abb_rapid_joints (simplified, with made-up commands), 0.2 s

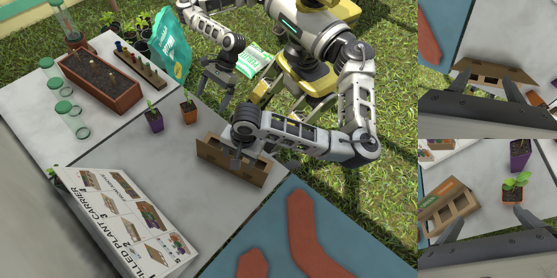R joints 79 22 -82 120 -130 89 86, 419 16 141, 52 21 -83, 19 -97 -13, 110. L joints 83 51 -70 94 -93 105 72, 470 273 170, -1 0 -100, 51 -86 0, 70. Torso joints 351. Base. Camera 724 541 882, -25 -45 -86, -87 49 0
T_ROB_R: MoveAbsJ [78.6,21.5,-81.5,120.5,-129.8,89.4,86.1], v10, fine, tool0;
T_ROB_R: g_MoveTo 110.0;
T_ROB_L: MoveAbsJ [82.7,51.4,-69.7,94.2,-93.4,105.1,72.0], v10, fine, tool0;
T_ROB_L: g_MoveTo 70.1;
Set_torso [351.3];
Set_base [0.0,0.0,0.0];

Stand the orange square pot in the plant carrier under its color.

T_ROB_R: MoveAbsJ [79.4,21.6,-84.4,123.2,-135.8,96.1,92.8], v150, fine, tool0;
Set_base [-0.1,-0.1,0.0];
